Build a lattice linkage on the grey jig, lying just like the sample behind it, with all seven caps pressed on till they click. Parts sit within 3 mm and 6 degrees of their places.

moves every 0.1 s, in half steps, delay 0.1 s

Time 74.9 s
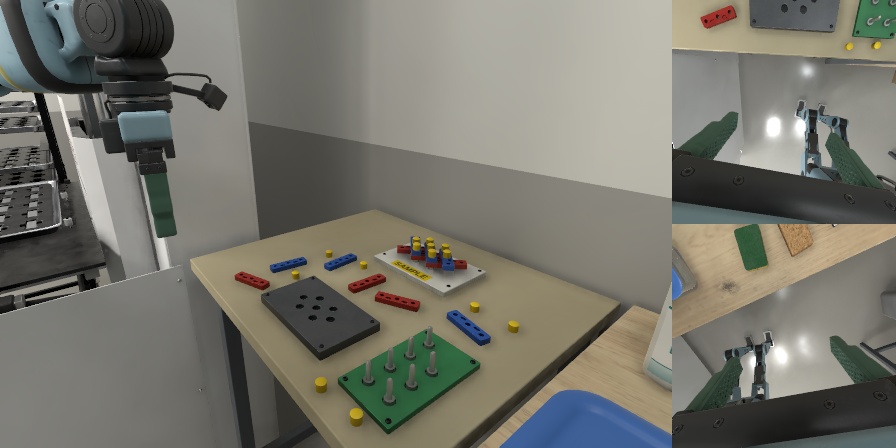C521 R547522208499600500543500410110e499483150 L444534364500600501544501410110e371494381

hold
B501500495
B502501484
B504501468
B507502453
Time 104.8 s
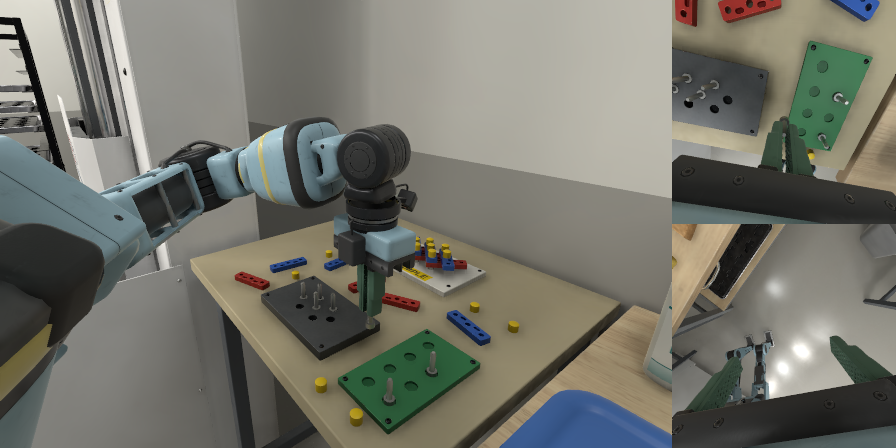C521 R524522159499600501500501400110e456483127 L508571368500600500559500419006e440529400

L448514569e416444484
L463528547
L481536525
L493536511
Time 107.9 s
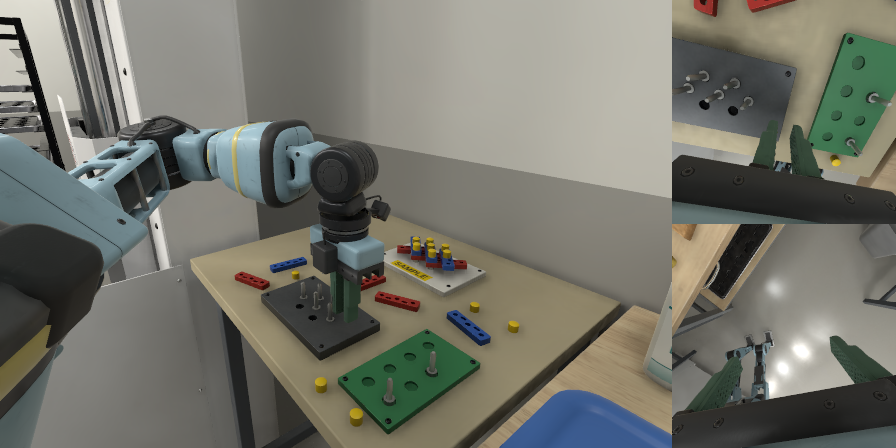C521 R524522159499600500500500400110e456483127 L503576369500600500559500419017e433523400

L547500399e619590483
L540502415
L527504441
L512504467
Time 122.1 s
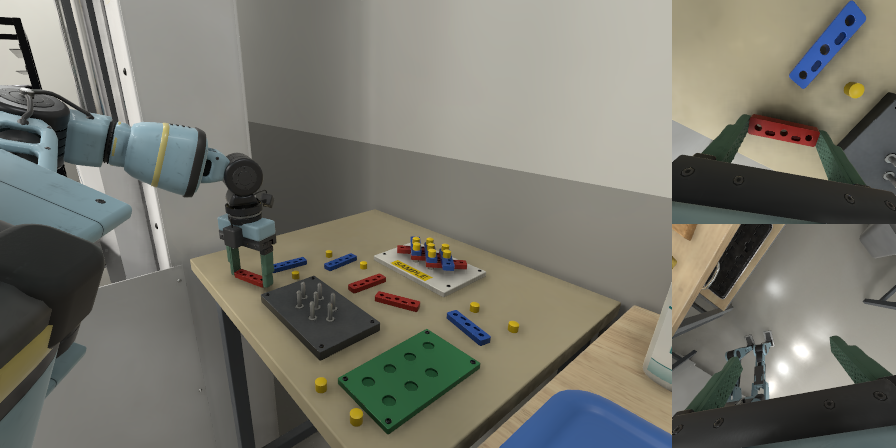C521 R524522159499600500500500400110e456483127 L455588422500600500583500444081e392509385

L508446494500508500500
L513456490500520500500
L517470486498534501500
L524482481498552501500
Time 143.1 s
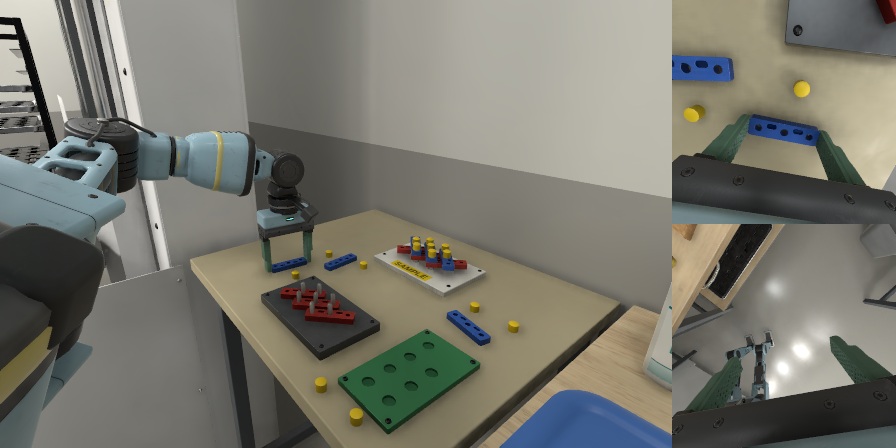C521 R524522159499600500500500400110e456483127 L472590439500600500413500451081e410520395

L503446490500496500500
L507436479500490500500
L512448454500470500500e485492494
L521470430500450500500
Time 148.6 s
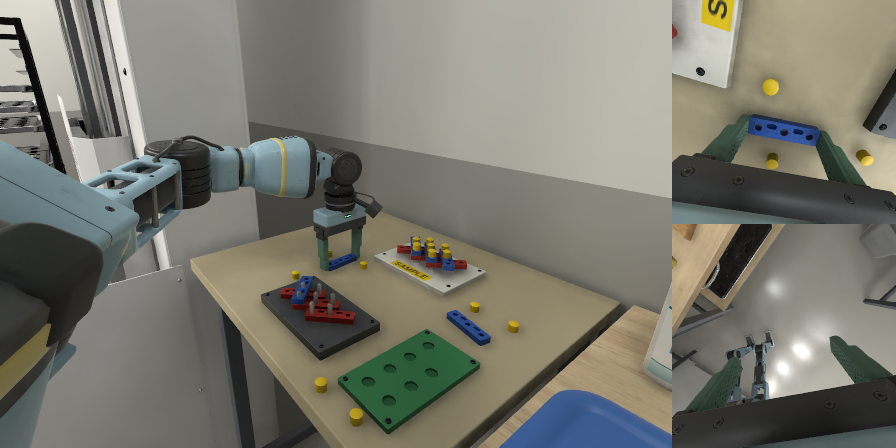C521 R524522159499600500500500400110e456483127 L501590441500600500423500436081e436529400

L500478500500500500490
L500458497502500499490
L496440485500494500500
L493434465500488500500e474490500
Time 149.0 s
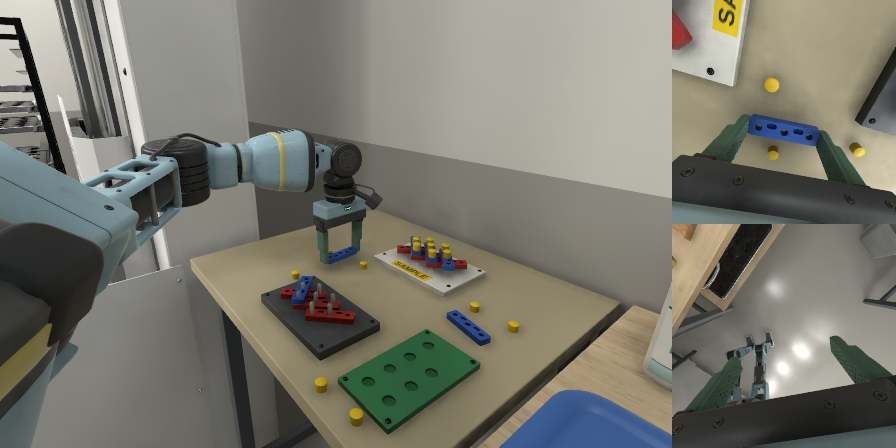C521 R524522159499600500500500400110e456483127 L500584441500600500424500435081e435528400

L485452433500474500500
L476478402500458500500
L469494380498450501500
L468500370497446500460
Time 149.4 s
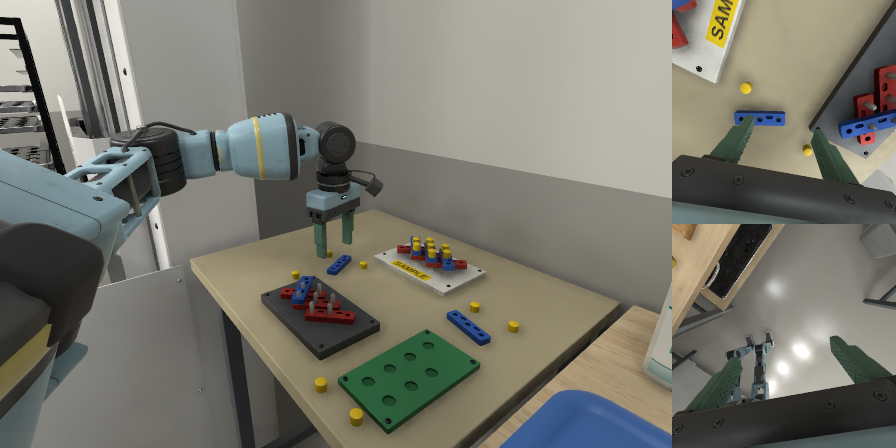C521 R524522159499600500500500400110e456483127 L497576425500600501441501419071e426524399

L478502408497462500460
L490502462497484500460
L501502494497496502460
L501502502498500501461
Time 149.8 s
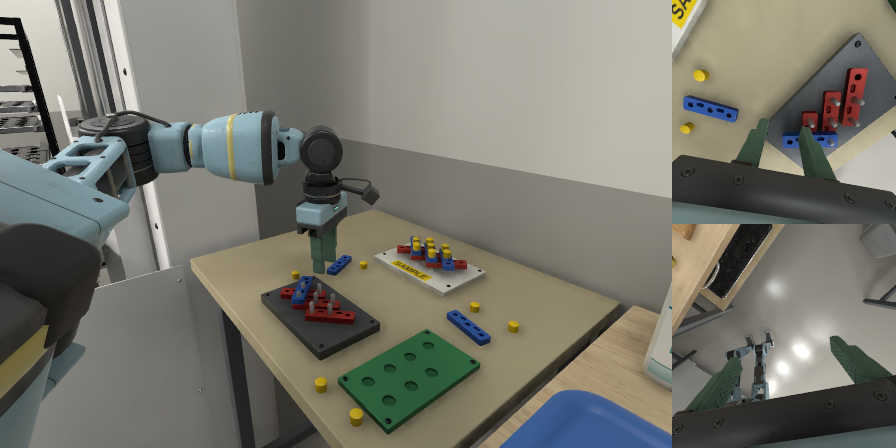C521 R524522159499600501500501400110e456483127 L493576409500600501460501408031e417519397

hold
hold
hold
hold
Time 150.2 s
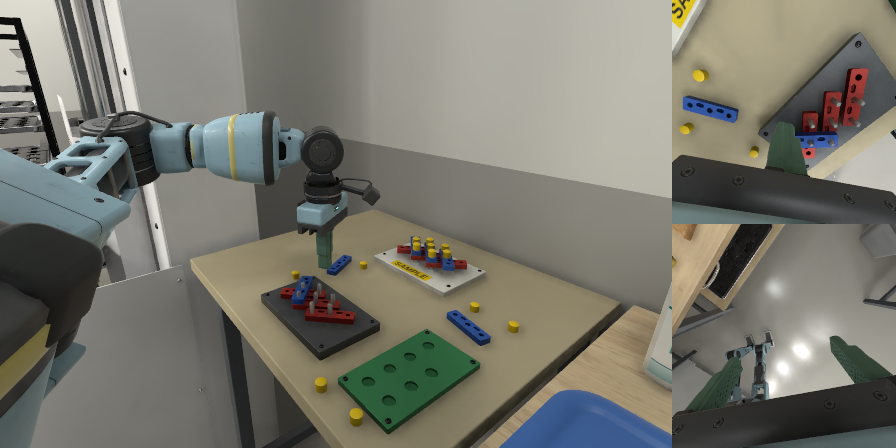C521 R524522159499600501500501400110e456483127 L493576410500600500460500408000e417519397

L506500521500502500540
L510500545500504500540
L520502581500506500540
L527506606500508500540
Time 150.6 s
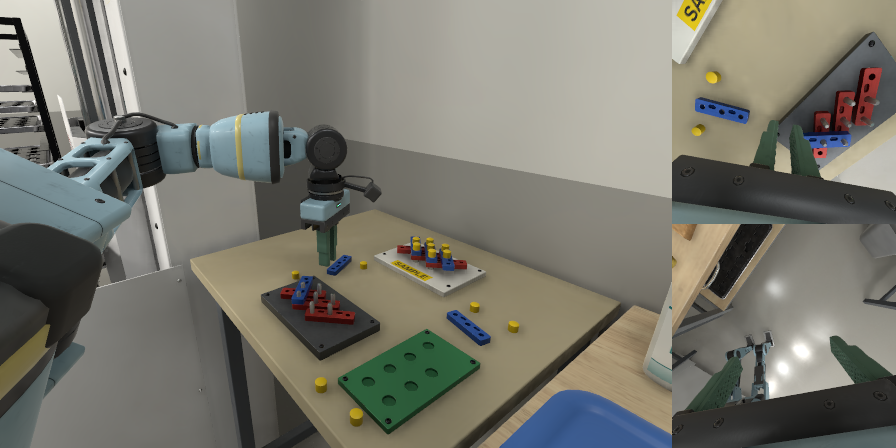C521 R524522159499600501500501400110e456483127 L495576416500600500458500409023e419520398

L526516604500508500540
L521526588500506500540
L512536554503504500537
L506538523
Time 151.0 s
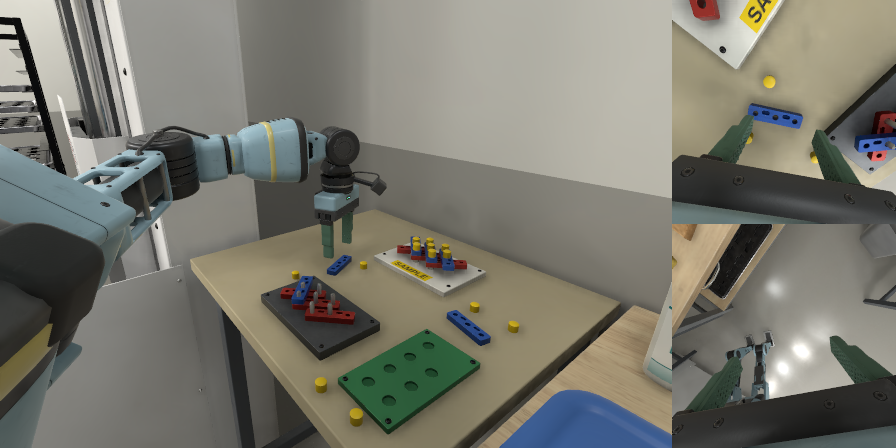C521 R524522159499600500500500400110e456483127 L500580436500600499454499411081e431526400

L501526507
hold
hold
hold
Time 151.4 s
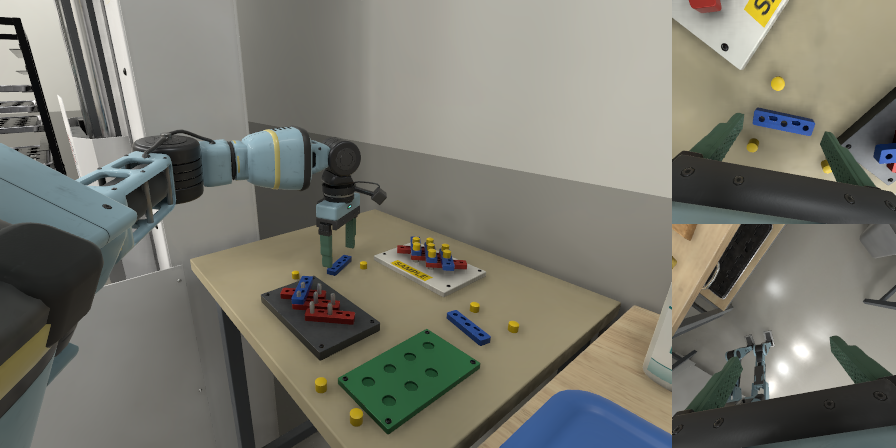C521 R524522159499600501500501400110e456483127 L500584438500600500453500412096e433527400

L500512500
L500526500
L500530500
L500524500499500498460
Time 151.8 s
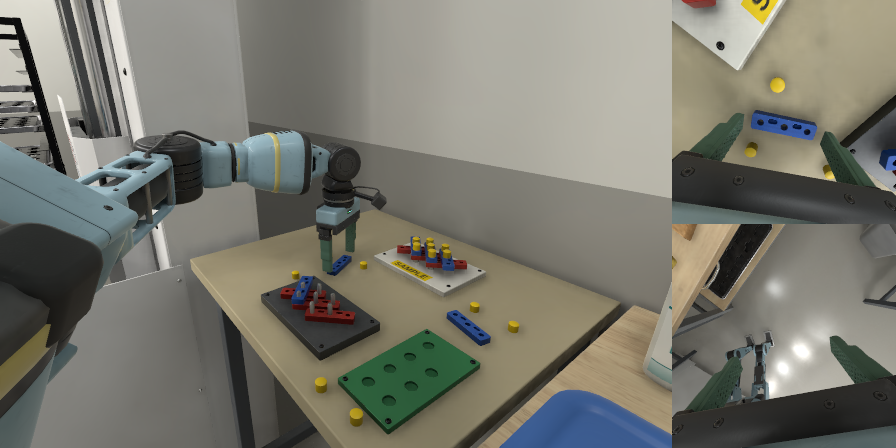C521 R524522159499600500500501400110e456483127 L500588438500600501453500412096e433527400

L500512500499500498460
L500504500500500500460
L500500500500500500460
L500496500500500500490
L501480502500500500490
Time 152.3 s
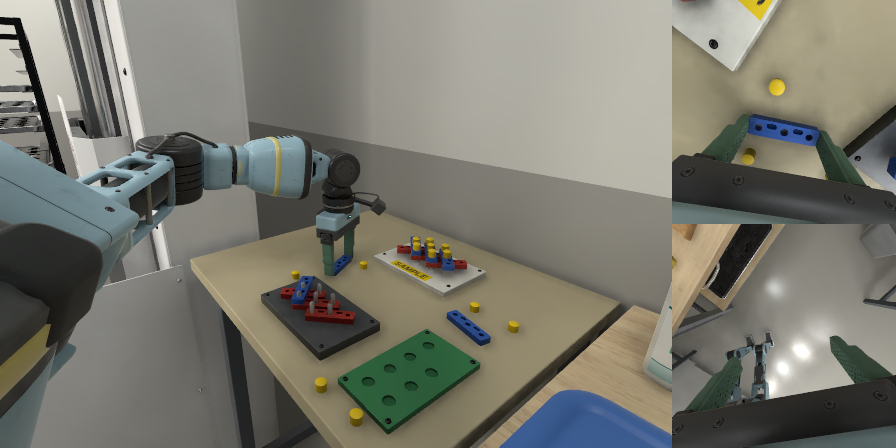C521 R524522159499600500500500400110e456483127 L500590438500600500453500412081e433527400

L502460499500500500490
L497442487500498500500
L492434471500494500500
L484450438500488500500e462482497
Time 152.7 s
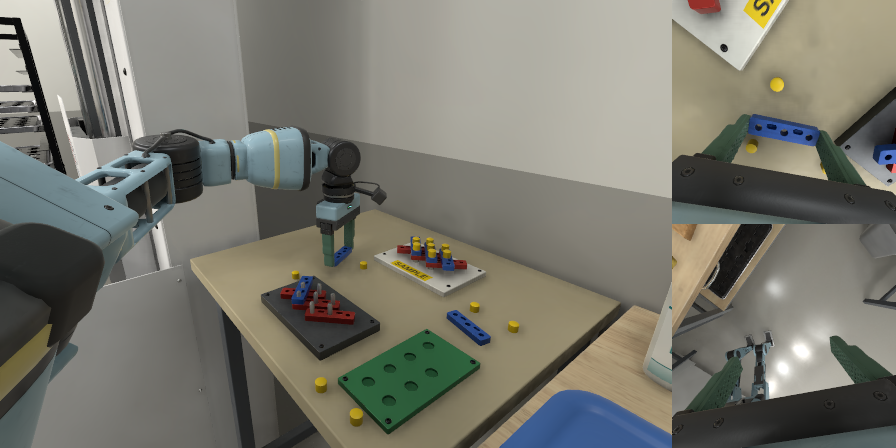C521 R524522159499600500500500400110e456483127 L500583437500600500454500411081e432526400

L478476408498482501500
L473492389498476501500
L471498380498474501500
L469502377498474501500
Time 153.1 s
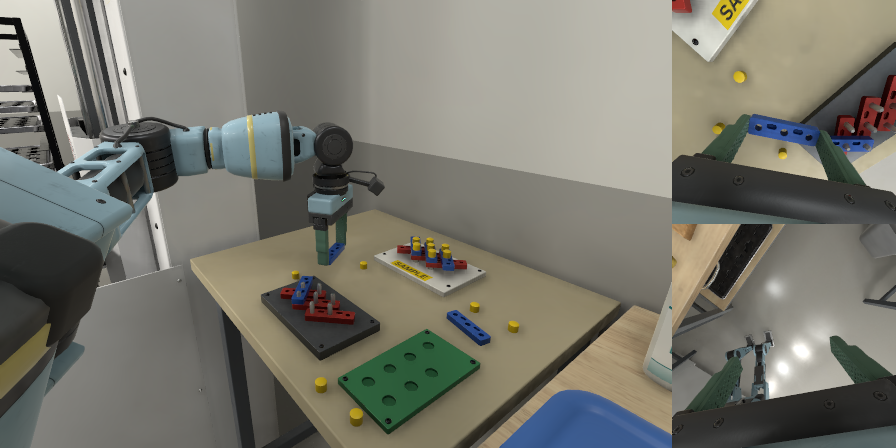C521 R524522159499600500500500400110e456483127 L496576420500600501465501406081e422521398

L471504383497476500500e460486488
L478506411497480500500
L487508444497486500500
L495508474
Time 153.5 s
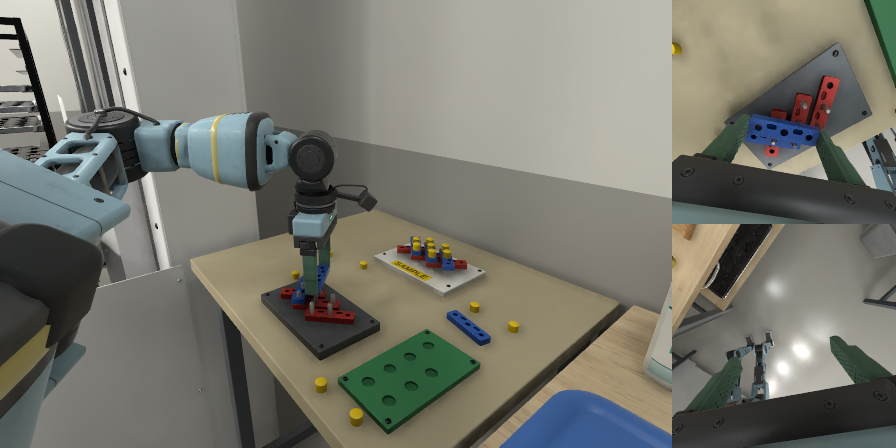C521 R524522159499600500500500400110e456483127 L490576396500600501482501402081e413517396

hold
hold
L500500500
hold
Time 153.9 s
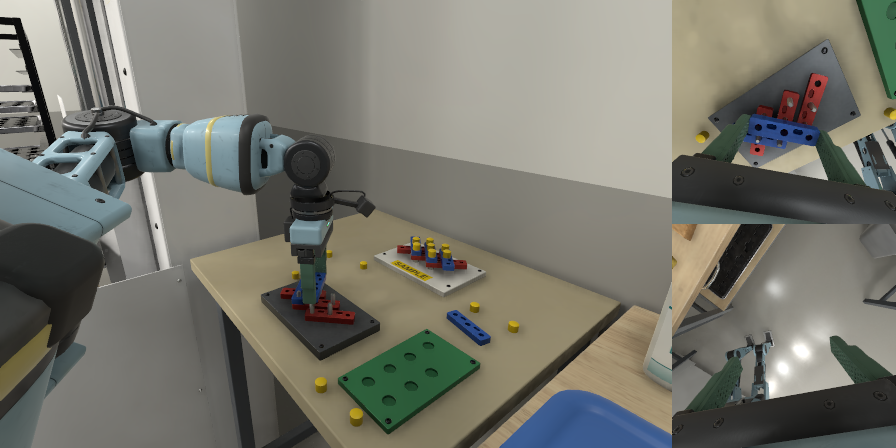C521 R524522159499600500500500400110e456483127 L489577393500600500485500401081e413517396

L500502500
L499506498
L499510498
L500514500
L500520500
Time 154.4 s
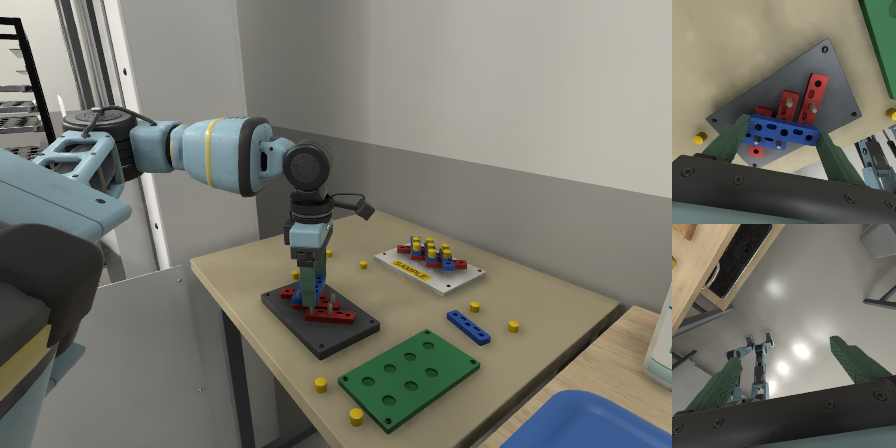C521 R524522159499600500500500400110e456483127 L489579393500600500485500401081e413517396

L500522500
L500520500
L500514500
L500508500
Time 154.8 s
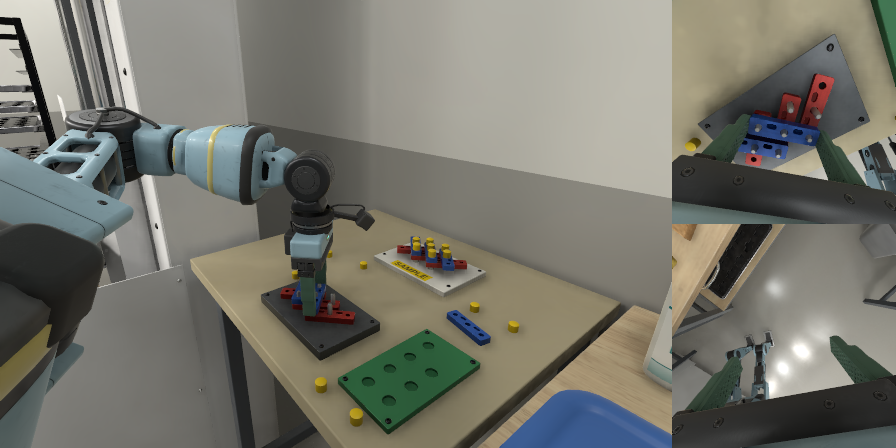C521 R524522159499600500500500400110e456483127 L489583393500600500485500401081e413517396

hold
hold
L500502500500500500511
hold
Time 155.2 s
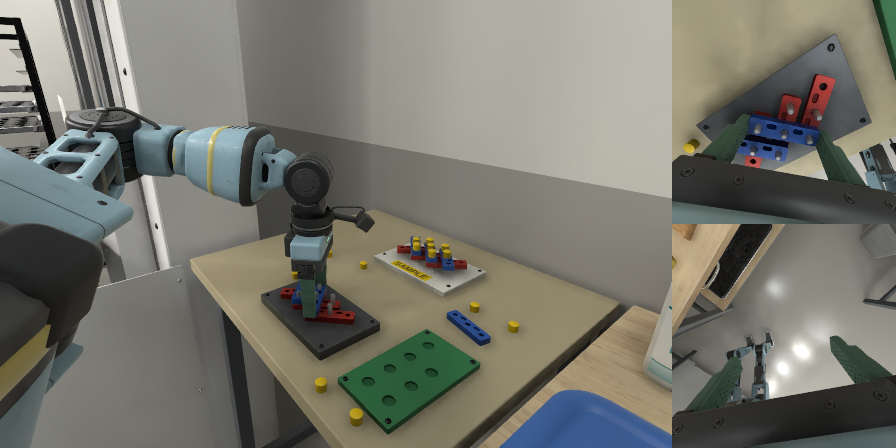C521 R524522159499600501500501400110e456483127 L489584393500600500485500401082e413517396

hold
hold
L500490500
L500474500
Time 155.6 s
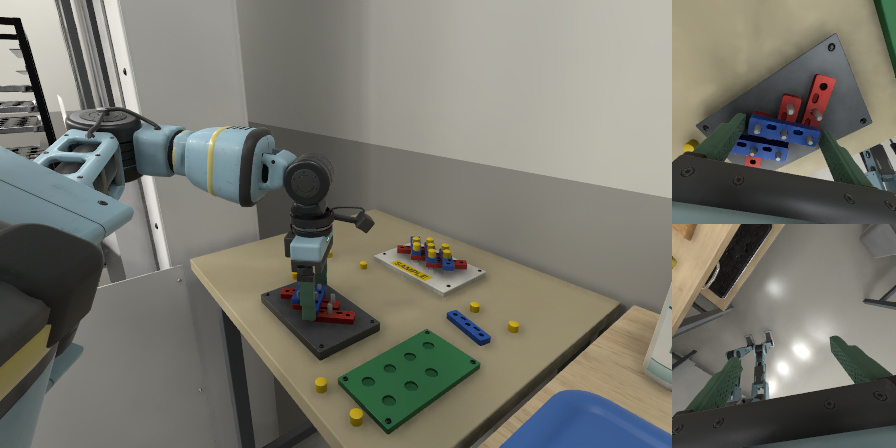C521 R524522159499600500500501400110e456483127 L489584393500600500485500401092e413517396

L507466499500498500500
L520468497500492500500
L549478492500486500504
L583490486501478502500
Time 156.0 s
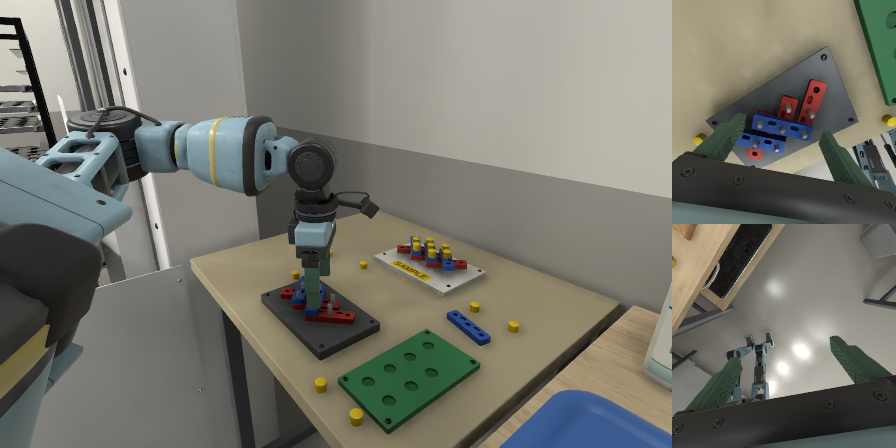C521 R524522159499600500500500400110e456483127 L492577392501600500488500401092e414517396

L606500480500470503500
L618502478500466500500
L622502477502466499500
L621500476502468499500
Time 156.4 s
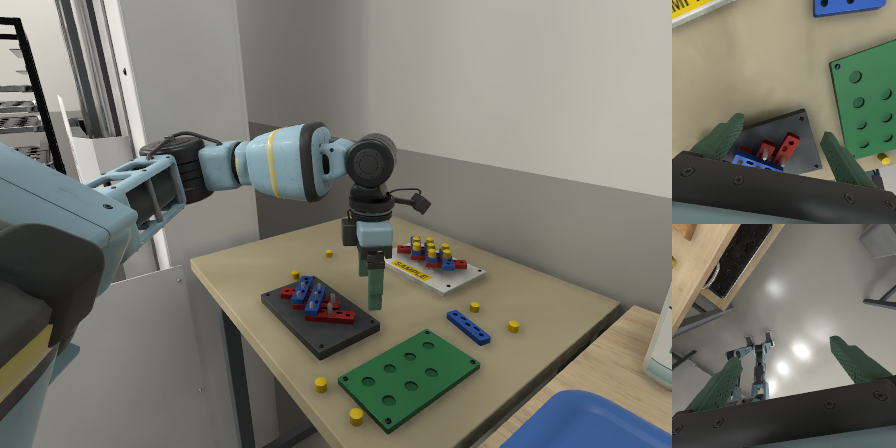C521 R524522159499600500500500400110e456483127 L515576388500600500511500401096e436528400

L621500476500468500500e629554472
L621500479502468499500e623538462
L611506479502474499500e609526457
L589522483502482499500
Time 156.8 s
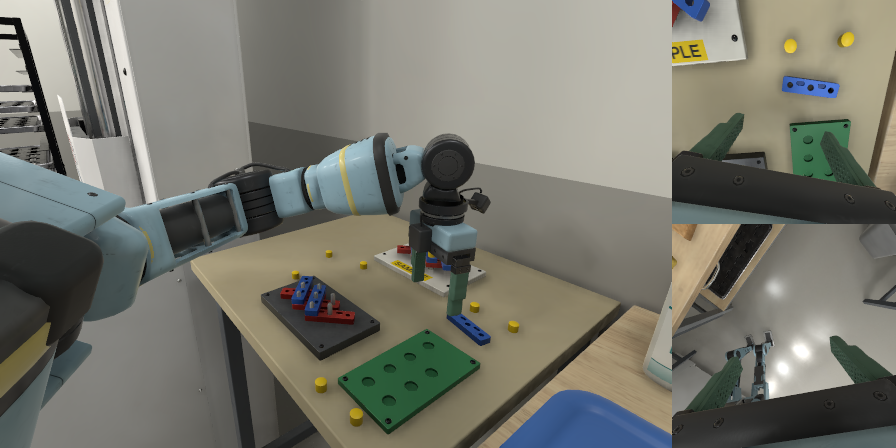C521 R524522159499600500500500400110e456483127 L541577383500600499534500406096e464540395

L561530490
L530536496502498499500
L510530500
L501516502
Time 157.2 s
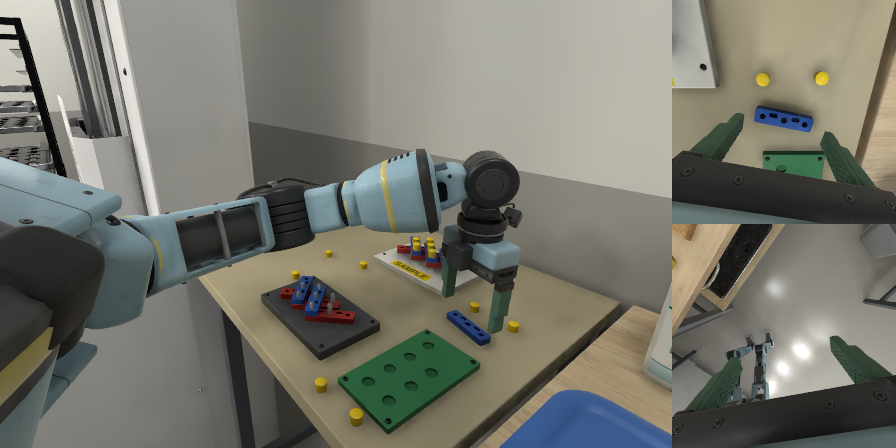C521 R524522159499600500500500400110e456483127 L552583381499600500539500408096e477544388

hold
hold
hold
L500514500500498500500
L500526500
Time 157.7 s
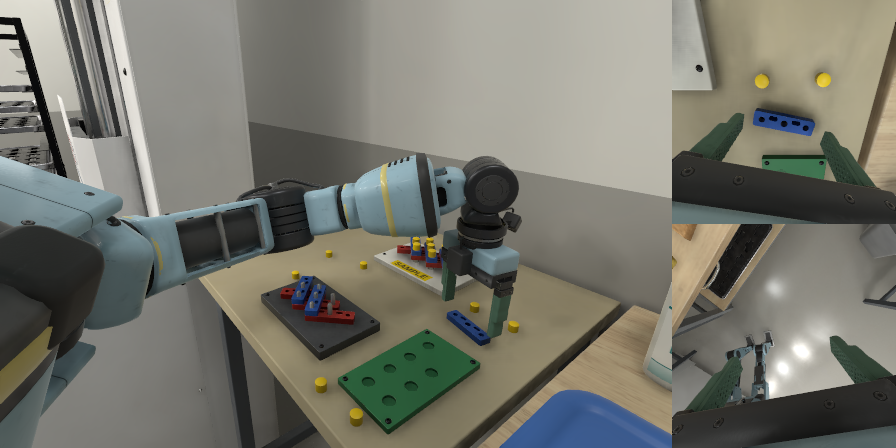C521 R524522159499600500500500400110e456483127 L552584381500600500539500408096e477545388

L500528500
L500522500500500500460
L500514500500500500460
L500506500500500500460
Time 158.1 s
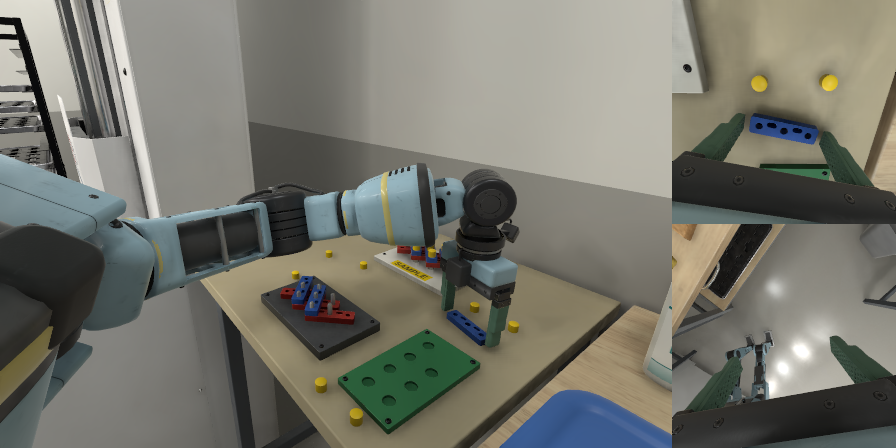C521 R524522159499600500500500400110e456483127 L552589381500600500540500408086e476546388

L500502500500500500490
L500500500500500500490
L500486500500500500490
L497466500
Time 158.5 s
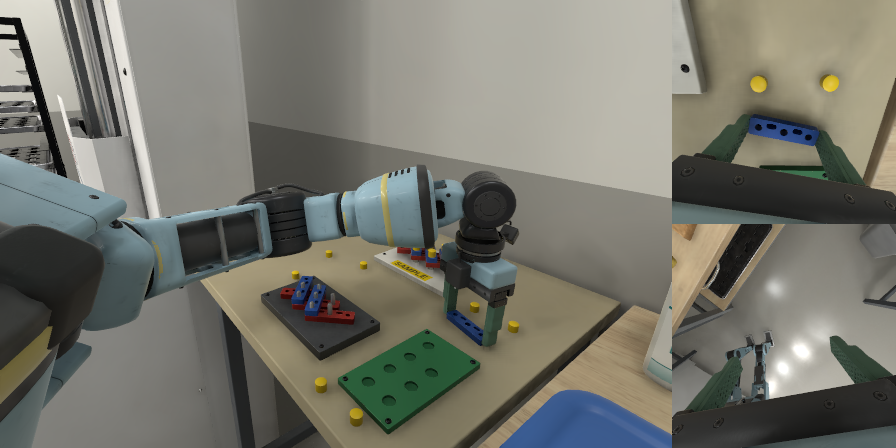C521 R524522159499600500500500400110e456483127 L552589381500600500540500408081e476547388

L488442501500502500500
L474434503500506500500
L444450503500514500500
L415474506500522500500
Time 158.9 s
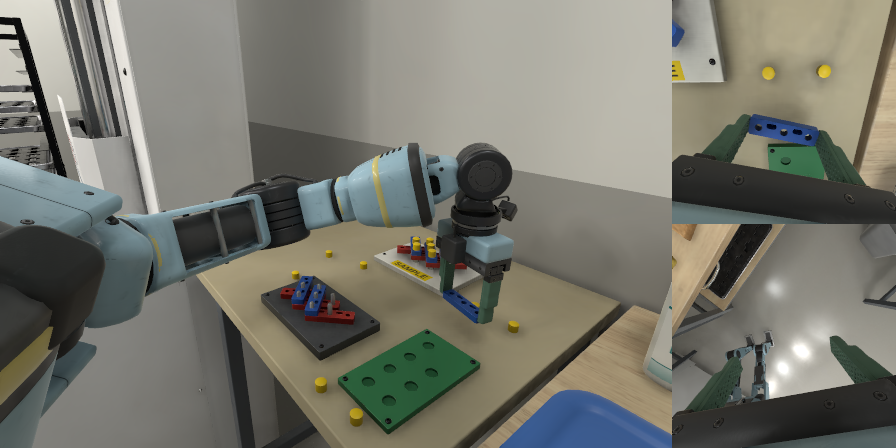C521 R524522159499600501500501400110e456483127 L548578382500600500537500407081e475543390

L391490507498530501500
L381496507498536501500
L375498507498536501500
L375500507498536501500
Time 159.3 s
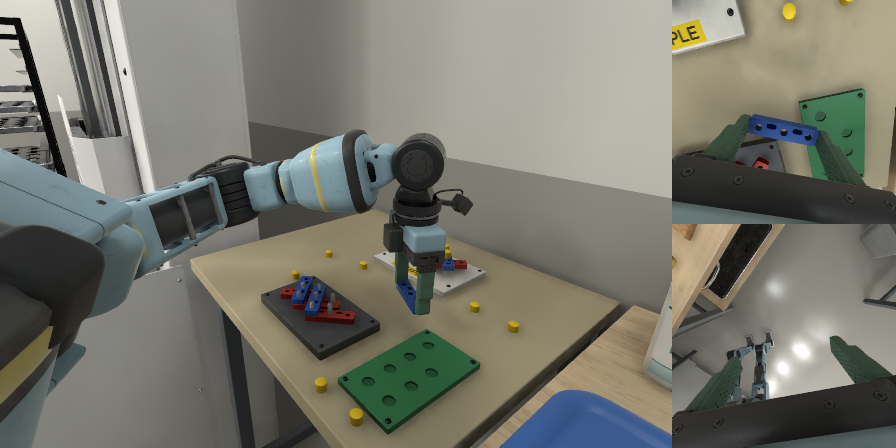C521 R524522159499600501500501400110e456483127 L525576383501600501515501401081e454537398

L378500507498536501500e371430505
L387502505498534501500
L416506503498524501500
L446510502498516501500
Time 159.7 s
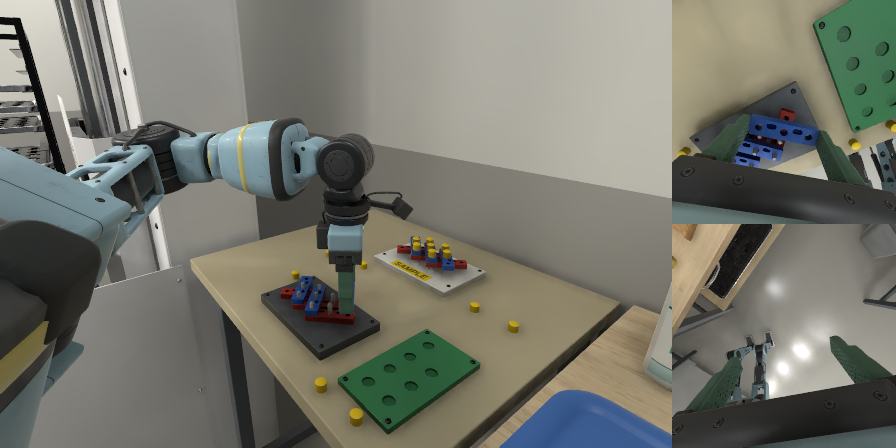C521 R524522159499600501500501400110e456482127 L500576384500600500490501401081e427523399

L476506501
hold
hold
hold
L501502502
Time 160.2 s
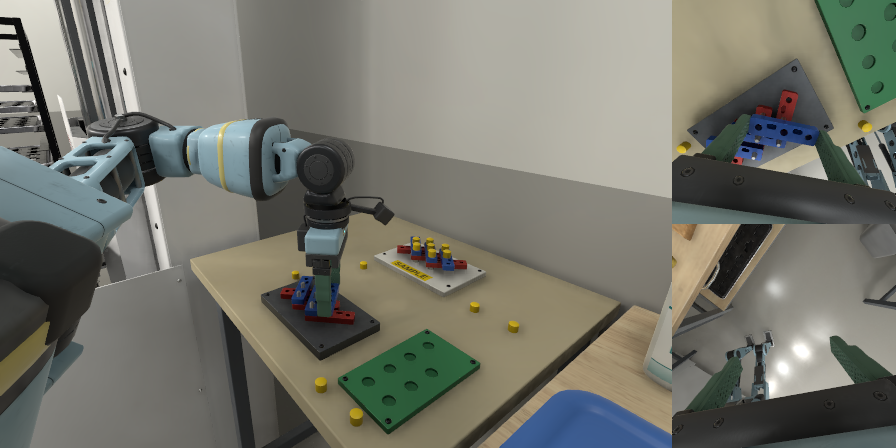C521 R524522159499600501500501400110e456483127 L496577384500600500485500401081e420519398

L501504502
L501508502500502500500
L500514500
L500520500
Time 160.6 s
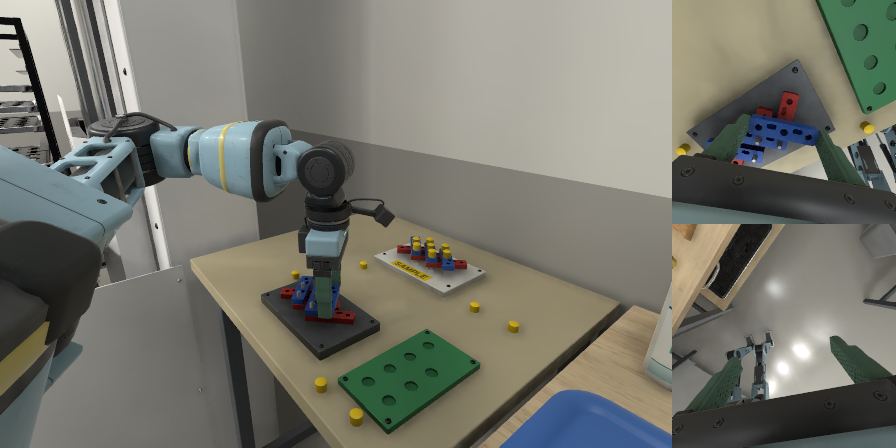C521 R524522159499600500500500400110e456483127 L496578385500600500484500401081e420519398

L499522498
L500518500
L500514500
L500508500
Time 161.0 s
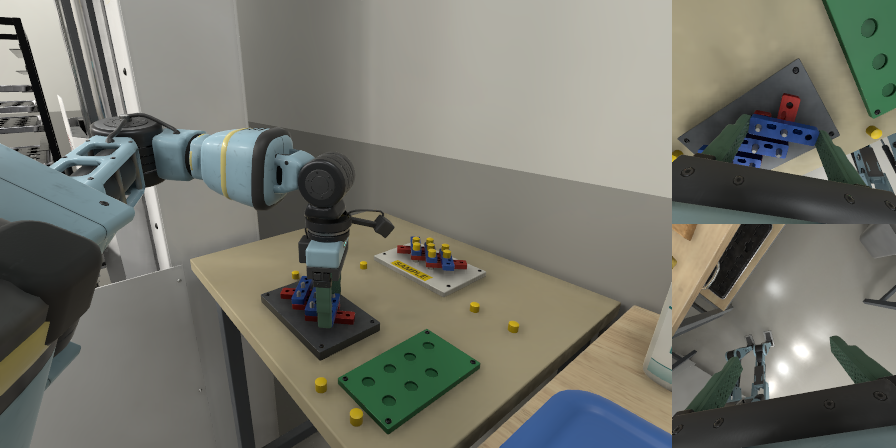C521 R524522159499600500500500400110e456483127 L496583385500600500484500401081e420519398

hold
L500502500
hold
L500502500500500500511
hold
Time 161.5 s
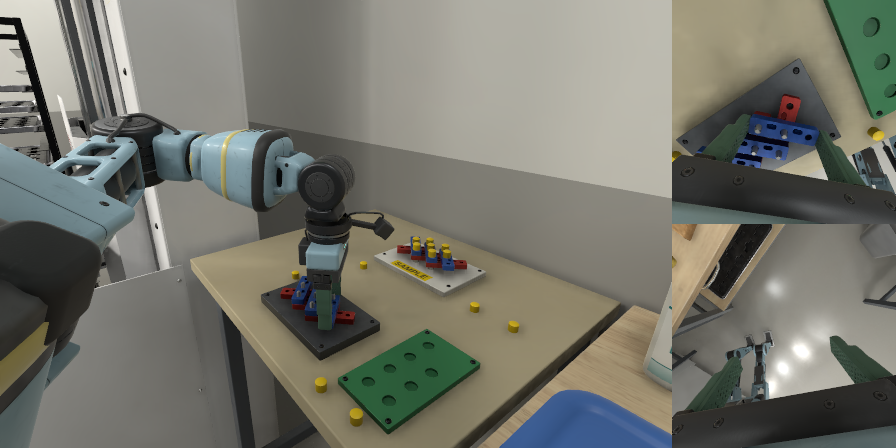C521 R524522159499600501500501400110e456483127 L496583384500600500484500401081e421519398

hold
hold
L500496500
L500482500
L498468504500502500500
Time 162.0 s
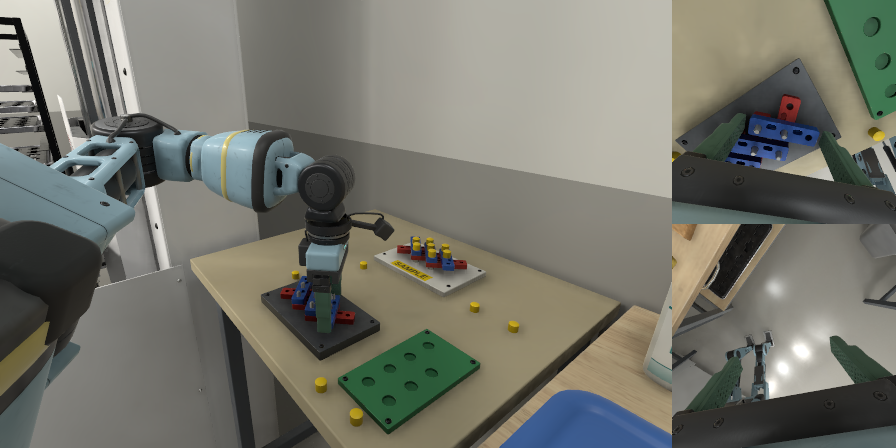C521 R524522159499600500500500400110e456483127 L496583384500600500484500401092e421519398

L492466522500516500500
L482474545500532500460
L467488577500548500460
L452496604500560500460e455488485
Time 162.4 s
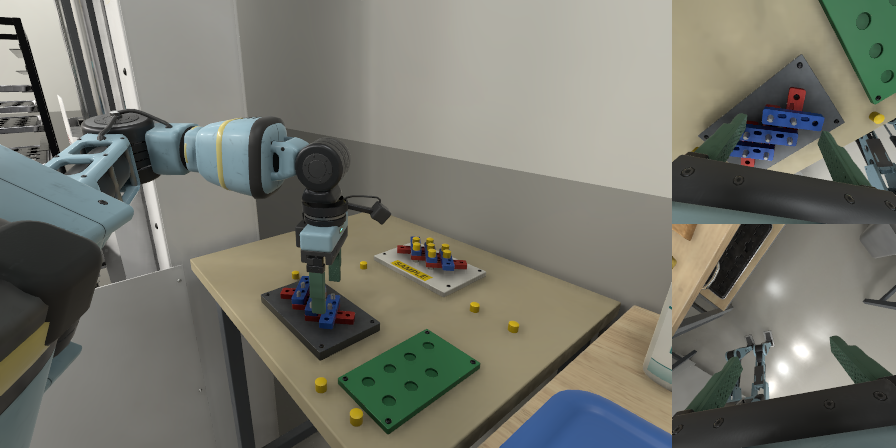C521 R524522159499600501500501400110e456483127 L494577389500600500473500404082e417518397

L448500618500566500460e459496487
L447500621500566500473e469498489
L453508611500556500500e479500493
L459520593502542499500
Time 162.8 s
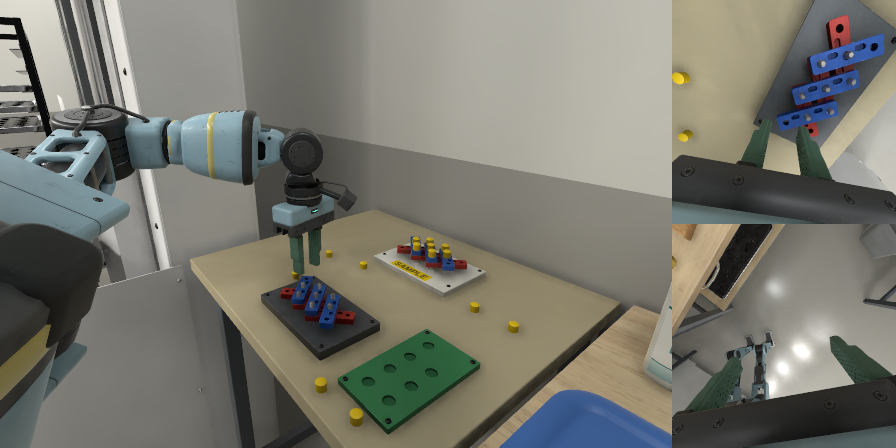C521 R524522159499600501500501400110e456483127 L483577413500600499433500426027e409516394

L473532559503524500500
L488538527
L498526507
hold
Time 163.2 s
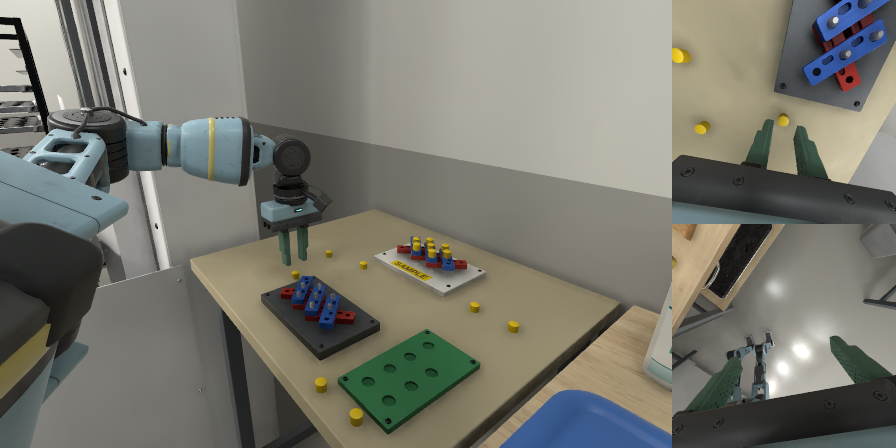C521 R524522159499600501500501400110e456483127 L477582426500600500419500441027e408517394

L500502500500500500500
hold
L500502500
L500512500
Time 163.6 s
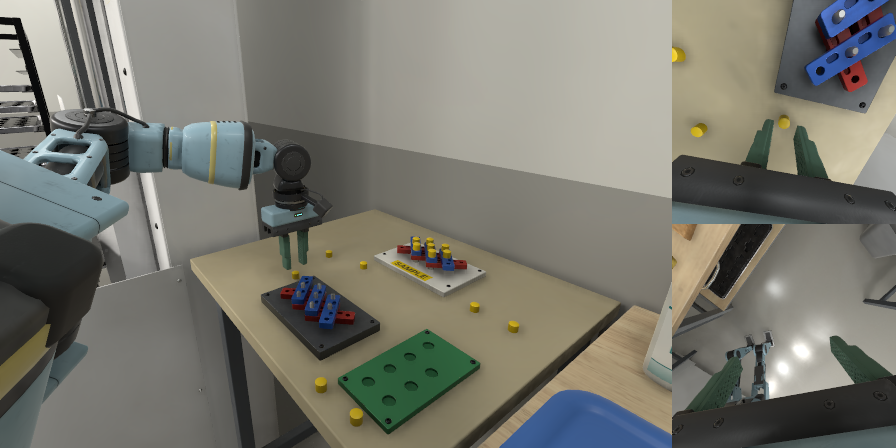C521 R524522159499600501500501400110e456483127 L477584427500600500419500441027e408517394

L500526500
L502528499
L500522500
L500514500
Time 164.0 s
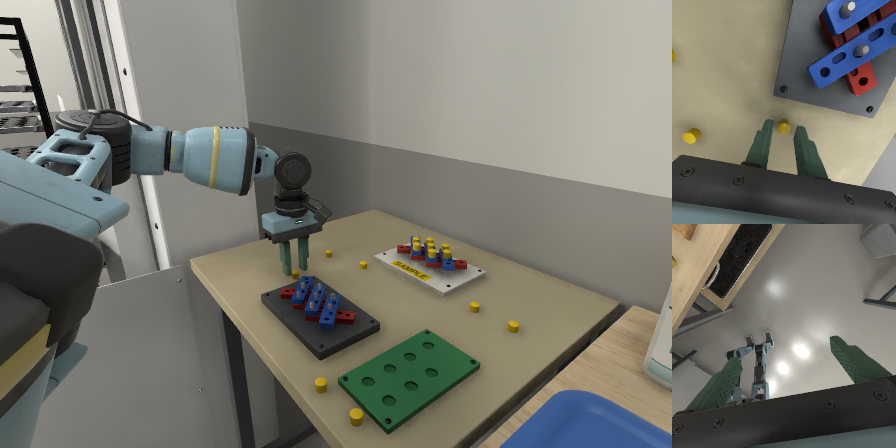C521 R524522159499600500500500400110e456483127 L477588427500600500419500441027e409517395

L500506500
hold
L500500500500500500473
hold
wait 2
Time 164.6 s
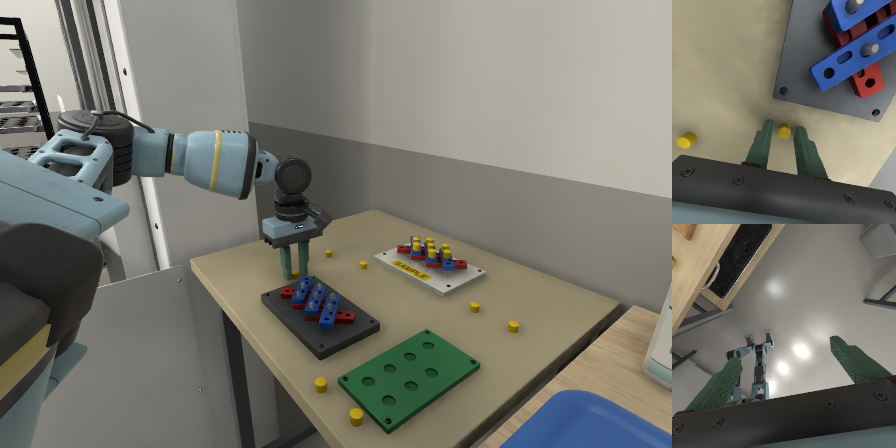C521 R524522159499600500500500400110e456483127 L477590427500600500419500441027e409518395

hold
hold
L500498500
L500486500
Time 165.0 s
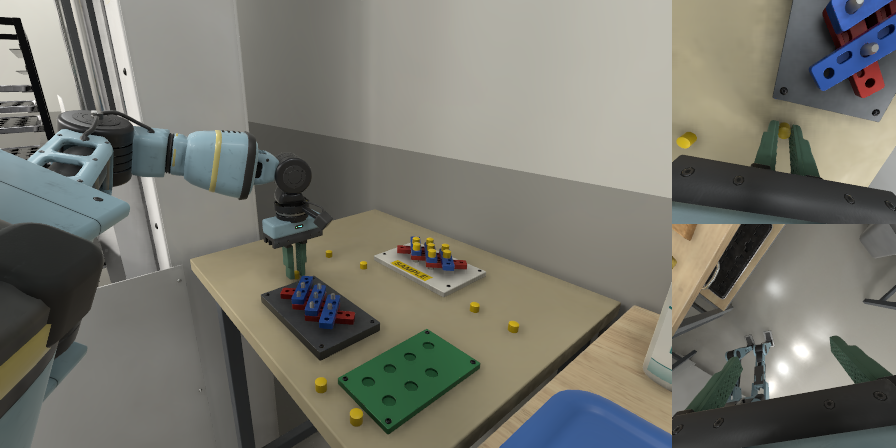C521 R524522159499600500500500400110e456483127 L477590427500600500419500441015e409518395

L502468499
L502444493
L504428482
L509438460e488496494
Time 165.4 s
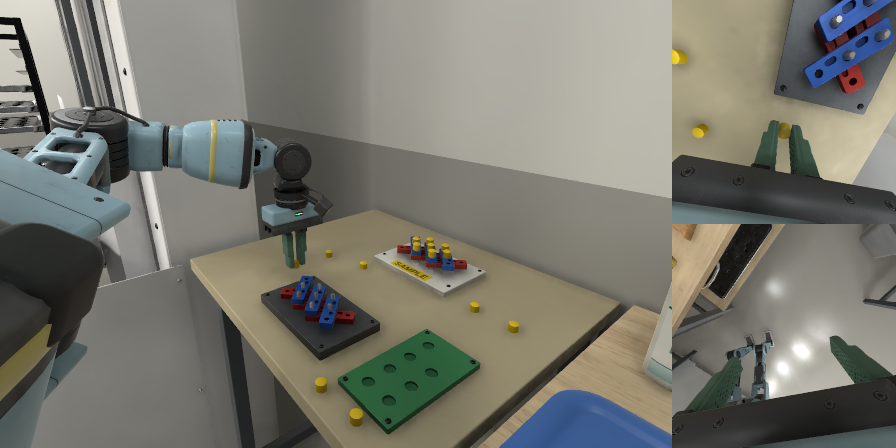C521 R524522159499600500500500400110e456483127 L477581426500600500419500441015e408516394

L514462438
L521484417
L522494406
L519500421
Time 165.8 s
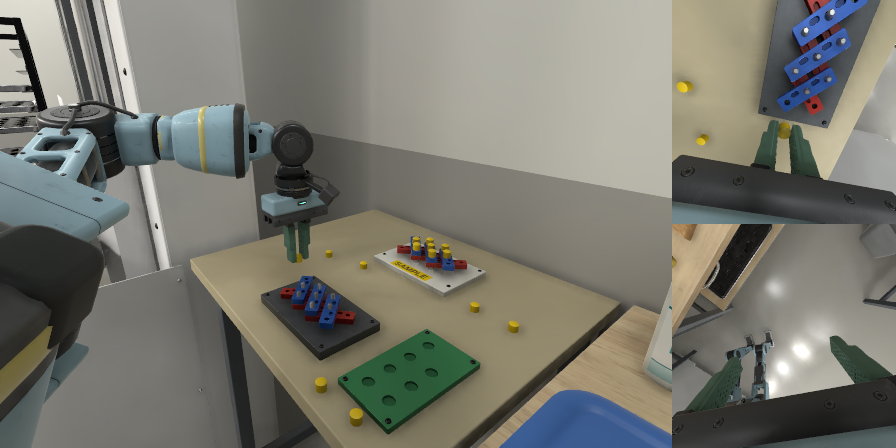C521 R524522159499600500500500400110e456483127 L481574411500600501419500441015e406515393

L512502447
L507502474
L504500492
hold
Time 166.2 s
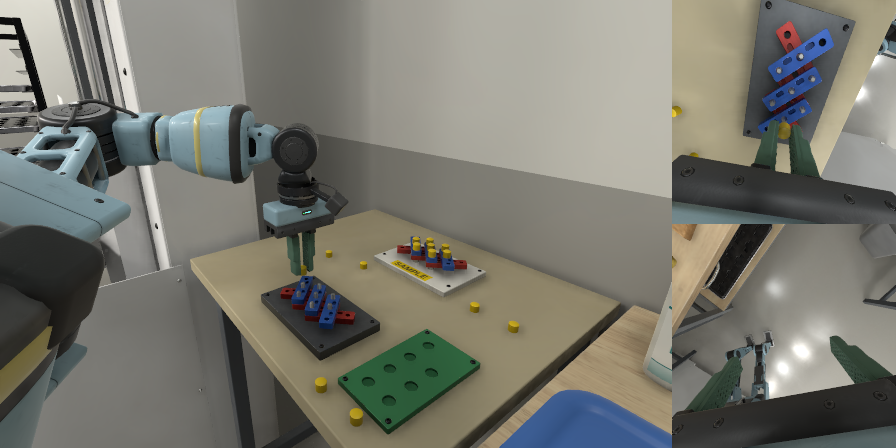C521 R524522159499600500500500400110e456483127 L483574401500600500419500441015e407514393

hold
L498510501
L498518501
L498520501
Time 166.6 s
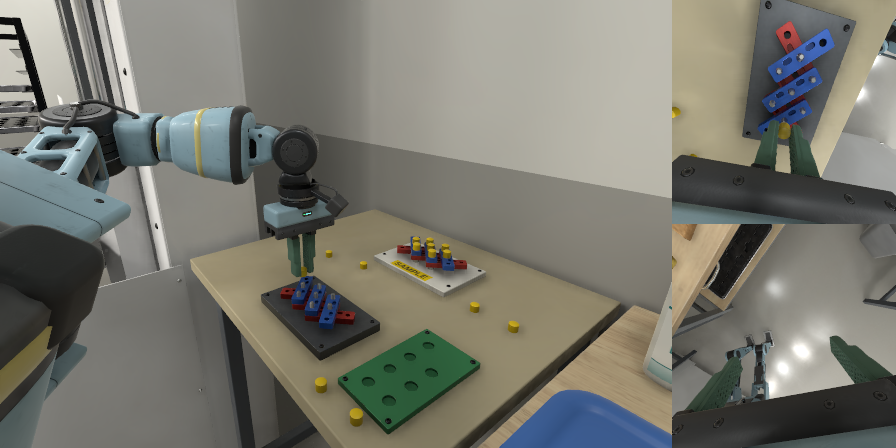C521 R524522159499600500500501400110e456483127 L483575401500600500419500441015e407515393

L500518500
L500516500
L500514500
L500516500
